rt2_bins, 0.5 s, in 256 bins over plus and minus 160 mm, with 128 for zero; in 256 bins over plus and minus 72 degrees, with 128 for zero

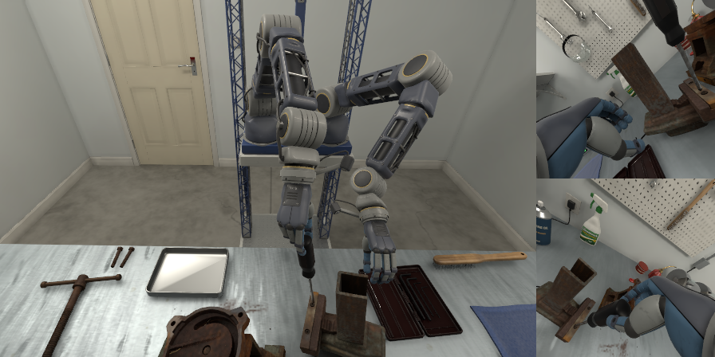R 871 -32 266, 5 21 -98, 93 -38 -3, 15, tips 15 20 105, 13 57 105, 5 38 53, -9 36 47. L 837 134 131, 42 -7 -90, -90 -9 -42, 30, tips 13 -18 105, 18 -61 105, 3 -60 105, -10 -61 102. Camera 1237 -97 667, -82 -1 -57, -2 100 0

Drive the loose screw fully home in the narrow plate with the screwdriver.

0 126 130 128 121 117 204 255 128 128 128 128 128 128 128 128 128 128 128 128 128 128 128 128 128 128 159 128 128 128 128 128 128 128 128 128 128 128 128
